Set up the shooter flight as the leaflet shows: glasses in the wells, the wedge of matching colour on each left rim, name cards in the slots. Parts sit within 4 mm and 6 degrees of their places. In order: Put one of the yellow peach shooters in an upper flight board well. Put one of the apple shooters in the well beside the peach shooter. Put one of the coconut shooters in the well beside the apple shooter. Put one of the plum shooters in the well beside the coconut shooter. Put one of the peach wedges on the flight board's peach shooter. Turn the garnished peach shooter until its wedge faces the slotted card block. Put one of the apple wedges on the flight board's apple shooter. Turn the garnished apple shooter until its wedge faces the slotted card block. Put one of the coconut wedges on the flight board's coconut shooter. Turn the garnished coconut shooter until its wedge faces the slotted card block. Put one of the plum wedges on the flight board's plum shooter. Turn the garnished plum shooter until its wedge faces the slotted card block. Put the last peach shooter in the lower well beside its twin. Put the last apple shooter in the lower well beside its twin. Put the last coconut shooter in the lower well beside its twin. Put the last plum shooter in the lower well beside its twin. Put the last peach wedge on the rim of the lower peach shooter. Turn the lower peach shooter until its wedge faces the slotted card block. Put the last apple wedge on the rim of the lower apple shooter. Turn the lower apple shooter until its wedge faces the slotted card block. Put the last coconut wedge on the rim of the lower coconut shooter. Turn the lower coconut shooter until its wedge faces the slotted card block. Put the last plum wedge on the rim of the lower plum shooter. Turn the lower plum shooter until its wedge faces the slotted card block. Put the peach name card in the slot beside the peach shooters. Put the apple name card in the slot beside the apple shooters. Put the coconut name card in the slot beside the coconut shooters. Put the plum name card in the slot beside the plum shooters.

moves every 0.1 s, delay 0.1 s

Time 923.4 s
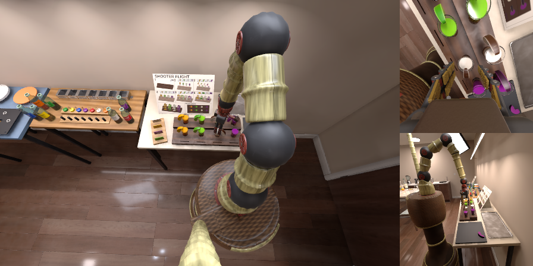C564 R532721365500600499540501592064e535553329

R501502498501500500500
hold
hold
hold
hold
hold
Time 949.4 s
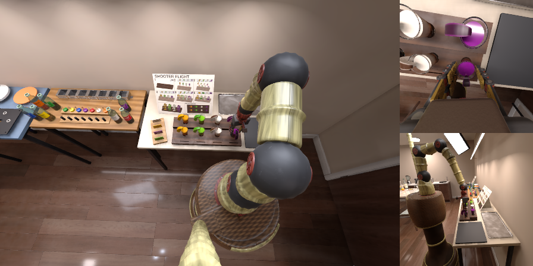C564 R560730364501600500600499498048e550567318

R499498499500547501500
R499498499500547500500
R498498499500545500500
R498498499500542501500
R499498499500538501500
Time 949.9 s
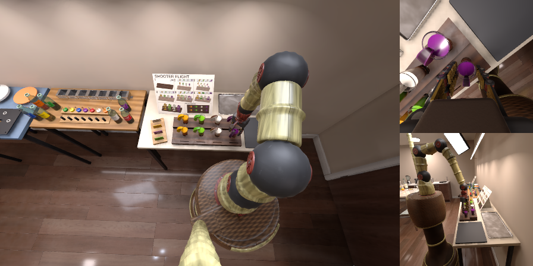C564 R559730364500600500563500422048e550567319

R500498499500534500500
R500498499500529500500
R499498500500524500500
R499498500500518500500
R499498499500514500512
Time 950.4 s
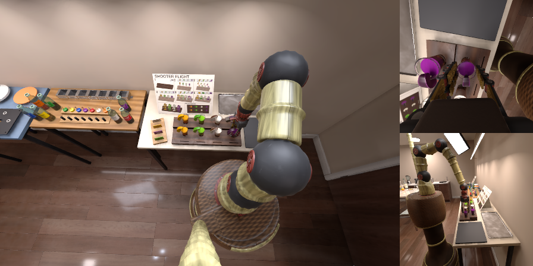C564 R559730364500600499511499401048e550567319

R500498498500508500500
hold
hold
R499498499
hold
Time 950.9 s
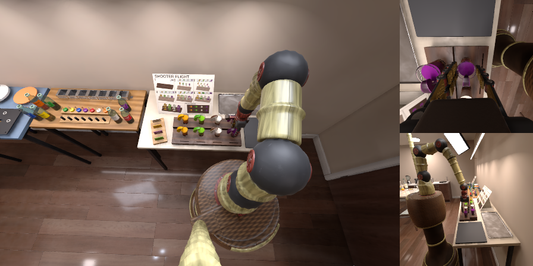C564 R559730364500600499501499400052e550567319

hold
hold
hold
hold
R500485499500499500500
R497472499500497500500
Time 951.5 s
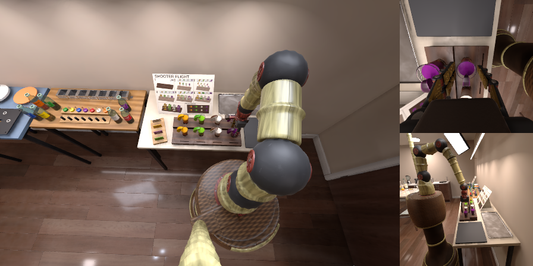C564 R559728364500600499502499400060e550565318

R482466501501489500500
R465468501500479500462
R452474503500472500500
R446482504500467500500
R445488504499465501500
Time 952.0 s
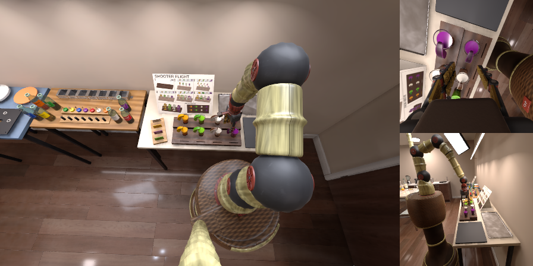C564 R541714366501600500542500409058e539556311

R448490504499465501500
R451492504500466501500
R453494503500466502500
R454495502500465502500
R455496503500465501500
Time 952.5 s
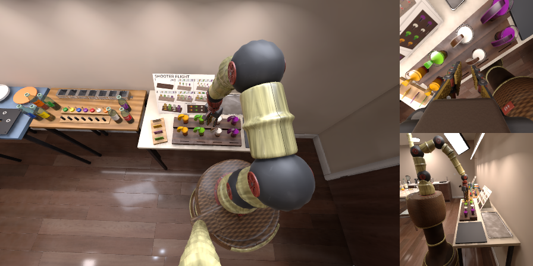C564 R514710368501600500588499453022e527555310

R456497503500465501500
R456498503500465501500
R457499503500466501500
R458499503500466501500
R458499503500465502500
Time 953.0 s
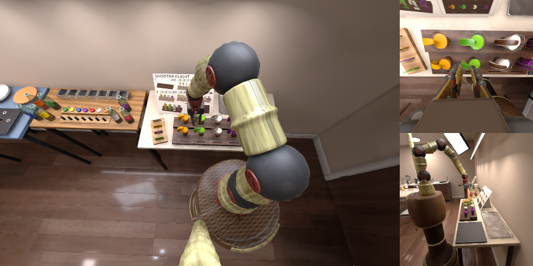C564 R491710370501600500599499516022e516557312

R457500504500465502500
R458501503500466501500
R457502503500466501500
R456502504500465501500
R456503503500465501500
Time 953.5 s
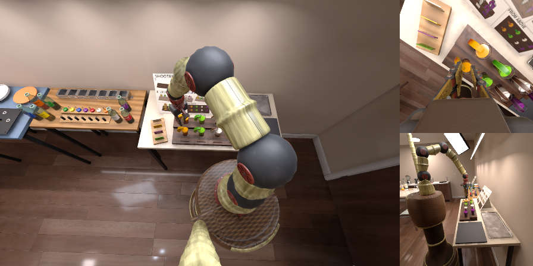C564 R467711372501600500568500573022e504562315

R455504503500466501500
R453505504501466501500
R451507504501466501500
R449510504500466501500
R448516504500468501500
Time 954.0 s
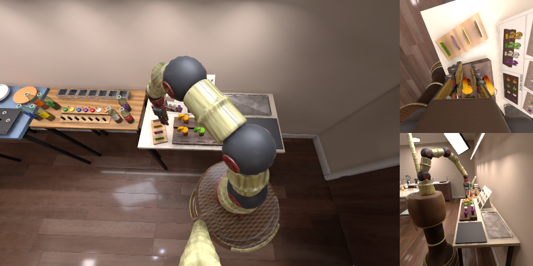C564 R440716375501600500509500600022e489572318

R451522504500470502500
R468527502501478502500
R486527500501488501500
R498519499
R501510500501499502500
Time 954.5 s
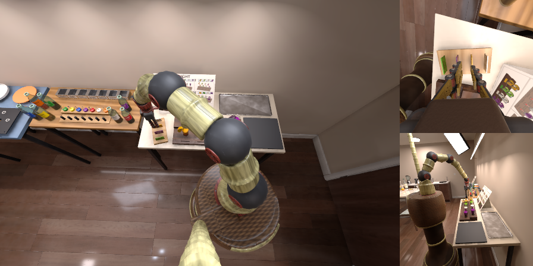C564 R425729375501600500475500597022e479586322

R502503499
R502500499
hold
Re501514499
hold
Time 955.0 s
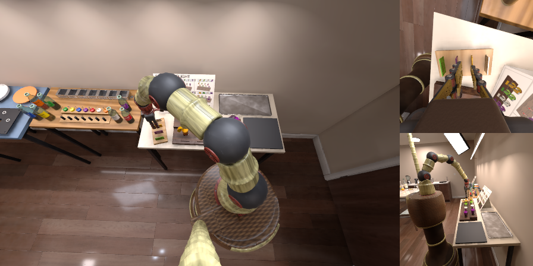C564 R425731376500600500475500597022e478587322

hold
R502492503
R502487508
R502486512
R503492512
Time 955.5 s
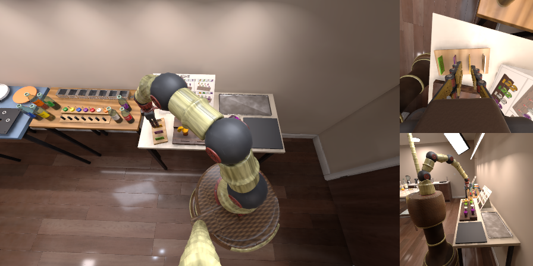C564 R425727379499600501475499597022e480586323

R503502508
R502511502
R501510499
R501505499500500500500
R502501499
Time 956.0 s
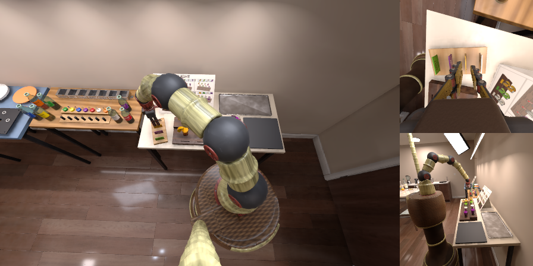C564 R425731381500600500475500597022e479589324

R502499499
hold
hold
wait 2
R502498500
R503497500
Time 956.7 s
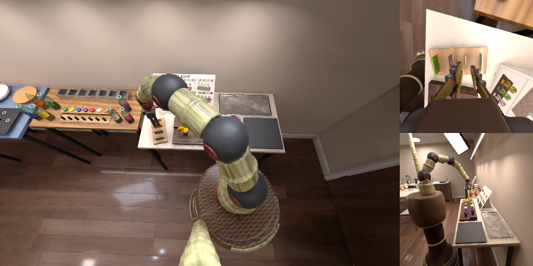C564 R426731381500600500475500597022e479590325

hold
hold
hold
R501505499
R501512498
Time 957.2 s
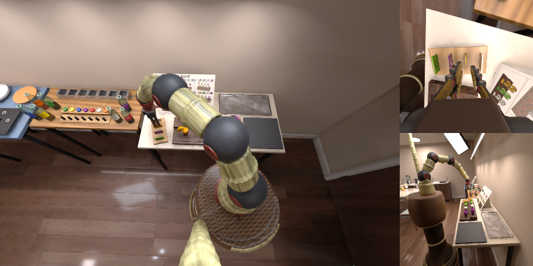C564 R426732381500600500475500597022e479590325

R501515498
R501513499
R502510499
R502506499500500500478
R502503499
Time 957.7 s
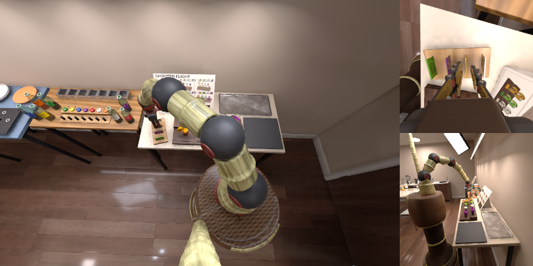C564 R426740381500600500475500597022e477595326

hold
R501499500
Re501509499
hold
hold
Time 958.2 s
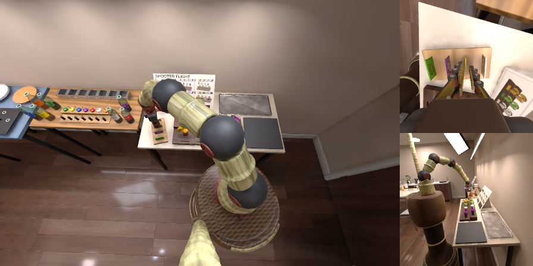C564 R426740381500600500475500597006e478596326

hold
hold
hold
hold
hold
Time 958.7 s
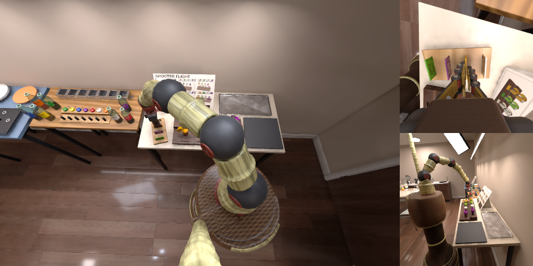C564 R426740381500600500475500597002e477596326

R502482499
R505465497500501500500
R515450490500503501500
R527446482500505501500
R539450475499507501500
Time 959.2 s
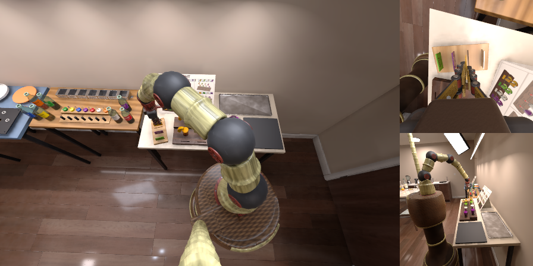C564 R432722377498600501479499598002e486579319

R547460470499507500500e532462478
R552472467498507500500e534468476
R554481466498508500500
R556494465499508500500
R556508465499507501500
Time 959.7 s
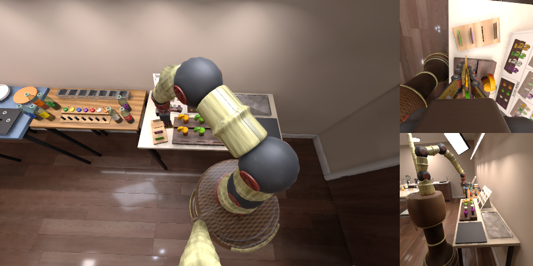C564 R458709360496600501494499600002e504560306

R548527471499506501500
R536542479499506500500
R520547490
R508541499500502500500
R503526501
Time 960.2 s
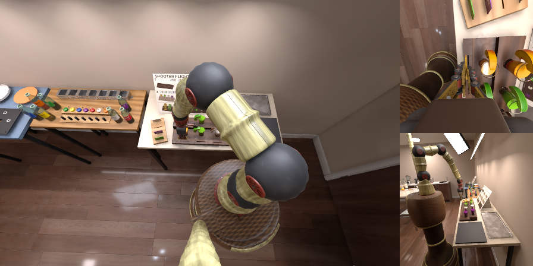C564 R473730352495600499502501600002e505568310

R503513499
R502502499
R502498499
R501498500
hold
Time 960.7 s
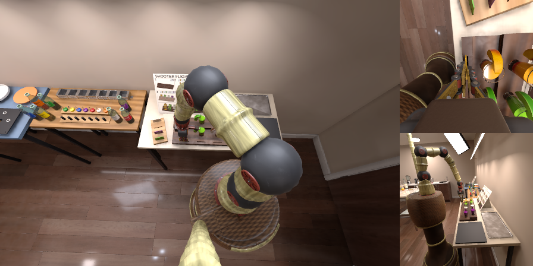C564 R474733352494600500502500600002e504571312

hold
hold
hold
hold
hold
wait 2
